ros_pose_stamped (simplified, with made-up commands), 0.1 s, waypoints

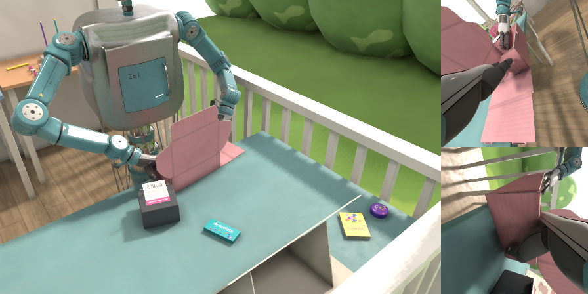R 429 -99 784, 66 11 -75, -15 99 1, 3, tips 15 36 123, 21 54 124, 1 54 124. L 314 201 774, 7 -12 -99, -49 86 -13, 29, tips 54 -104 75, 27 -143 97, 4 -153 102. Base. Camera 1408 -536 1628, -69 48 -55, 58 81 -2
right_pose: {position: {x: 0.4290, y: -0.0993, z: 0.7838}, orientation: {x: -0.067, y: 0.932, z: 0.032, w: 0.355}}
right_gripper: {position: 0.0027}
right_thumb: {thumb_x: 0.0150, thumb_y: 0.0364, thumb_z: 0.1232}
right_index: {index_x: 0.0209, index_y: 0.0541, index_z: 0.1241}
right_middle: {middle_x: 0.0009, middle_y: 0.0542, middle_z: 0.1244}
left_pose: {position: {x: 0.3142, y: 0.2012, z: 0.7739}, orientation: {x: -0.255, y: 0.965, z: -0.065, w: 0.017}}
left_gripper: {position: 0.0290}
left_thumb: {thumb_x: 0.0543, thumb_y: -0.1043, thumb_z: 0.0746}
left_index: {index_x: 0.0266, index_y: -0.1435, index_z: 0.0967}
left_middle: {middle_x: 0.0039, middle_y: -0.1530, middle_z: 0.1020}
base: {forward: 0.0000, left: 0.0000, turn_left: 0.000}

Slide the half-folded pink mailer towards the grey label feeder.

right_pose: {position: {x: 0.4299, y: -0.0994, z: 0.7825}, orientation: {x: -0.067, y: 0.930, z: 0.034, w: 0.359}}
right_gripper: {position: 0.0009}
right_thumb: {thumb_x: 0.0180, thumb_y: 0.0724, thumb_z: 0.1042}
right_index: {index_x: 0.0189, index_y: 0.0323, index_z: 0.1120}
right_middle: {middle_x: 0.0048, middle_y: 0.0397, middle_z: 0.1164}
left_pose: {position: {x: 0.2766, y: 0.2546, z: 0.7706}, orientation: {x: -0.255, y: 0.964, z: -0.072, w: 0.019}}
left_gripper: {position: 0.0291}
left_thumb: {thumb_x: 0.0564, thumb_y: -0.1033, thumb_z: 0.0746}
left_index: {index_x: 0.0266, index_y: -0.1436, index_z: 0.0966}
left_middle: {middle_x: 0.0044, middle_y: -0.1527, middle_z: 0.1025}
base: {forward: -0.0003, left: 0.0005, turn_left: 0.000}
